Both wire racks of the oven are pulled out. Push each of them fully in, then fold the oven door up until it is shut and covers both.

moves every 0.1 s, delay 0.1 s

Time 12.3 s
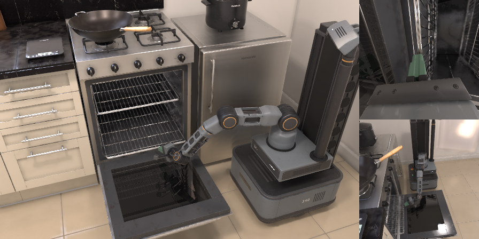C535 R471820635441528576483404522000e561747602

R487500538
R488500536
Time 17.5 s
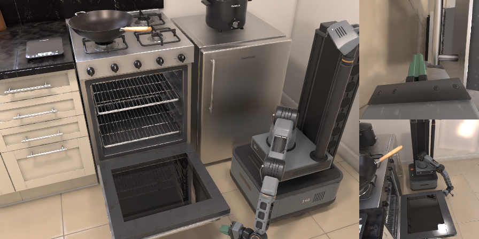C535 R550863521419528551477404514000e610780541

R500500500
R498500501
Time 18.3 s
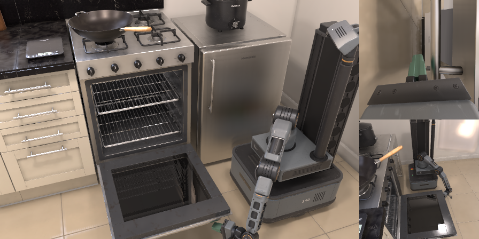C535 R540863527417519552484402510000e606786545

R491474504500500500500
R495461502499501499500
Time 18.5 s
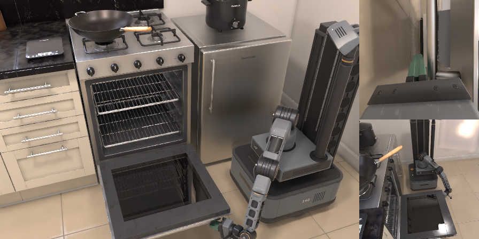C535 R538858528417519552484402510000e603780544

R495449503498503498500
R494444506498505496500
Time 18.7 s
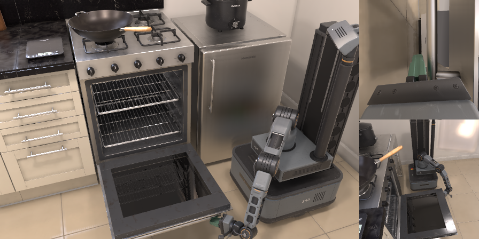C535 R538851527417521553483402512000e602774543

R494441509498506496500
R493441511499506496500
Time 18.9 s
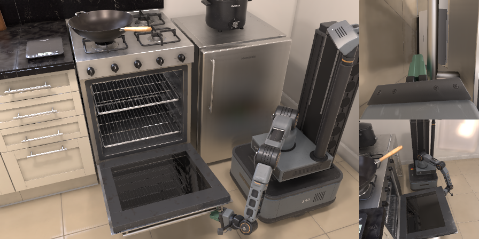C535 R538837528421525556481403516000e600754541

R493442513499506496500
R493442515498506496500
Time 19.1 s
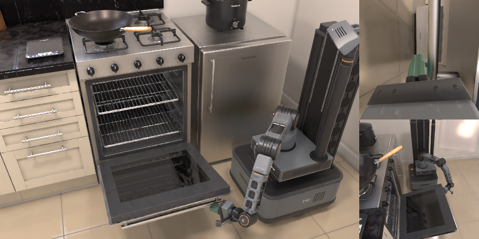C535 R537825531425528560479404518000e600742543

R493443517498506496500
R492444519498506497500
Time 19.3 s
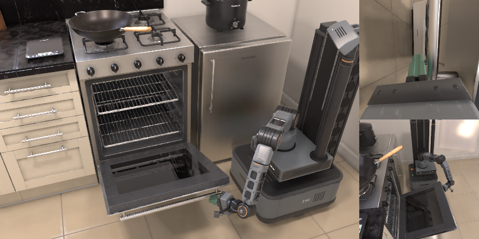C535 R536816533427530562477405520000e599736544

R492445521498506497500
R491445523498505496500
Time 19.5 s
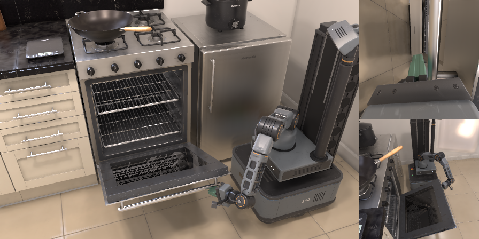C535 R535805537431533564477406523000e599726548

R490446526498505496500
R490447528497506496500
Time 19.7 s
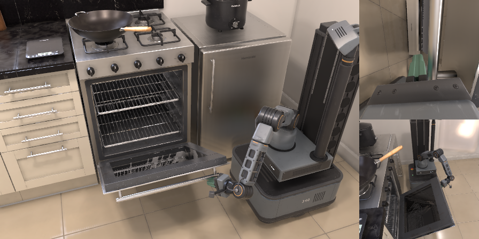C535 R534792542435537567475407527000e600712556

R489449530497506497500
R489450532498506497500
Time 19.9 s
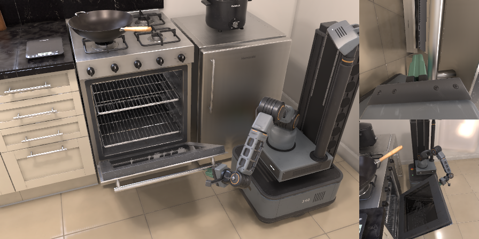C535 R532781548439540569474408531000e601704562

R488452534498506496500
R488453536497506496500
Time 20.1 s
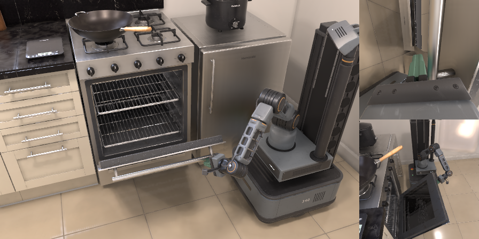C535 R530772555444543570473410534000e603698569

R487455538497506497500
R487457539497505497500
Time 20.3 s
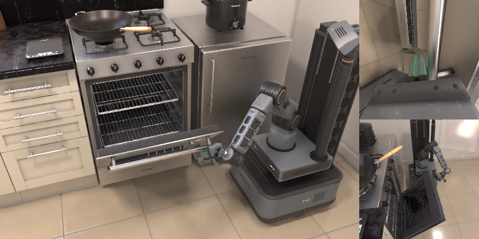C535 R529765560447546571473411537000e603695572

R487459541497504497500
R486460543497503497500
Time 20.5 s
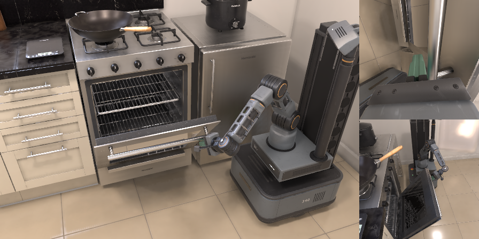C535 R526754570451549572473413541000e606688582

R486462544497502497500
R485464545497501498500
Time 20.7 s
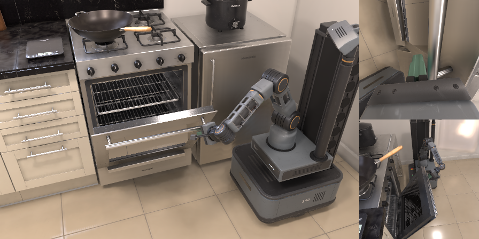C535 R523748577453551572472414543000e607687585

R485467546496500498500
R485469547496500497500
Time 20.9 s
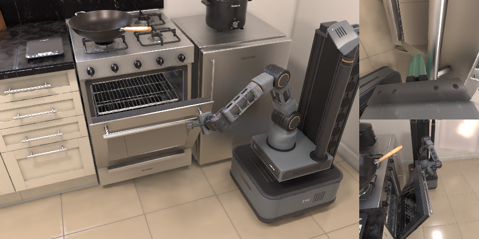C535 R521741586454554571471416546000e610684591

R485471548497500497500
R484473549497499497500
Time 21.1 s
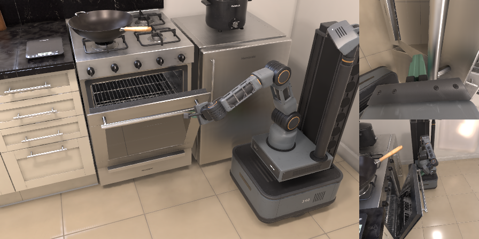C535 R518735596456557569469418548000e612682596

R484475550496499497500
R484478551496500498500
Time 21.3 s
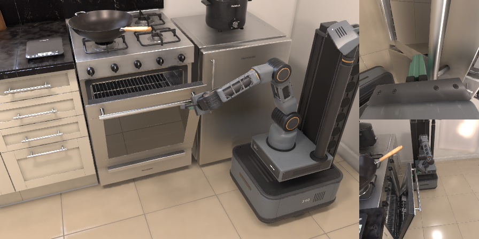C535 R514730606456560567467420550000e613681600

R484481551497500498500
R484483551497500498500
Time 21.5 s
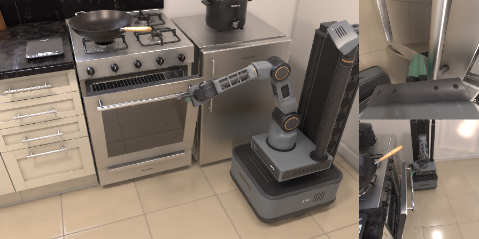C535 R511726617458562566466422553000e613680603

R484486549497500498500
R486488544497500498500
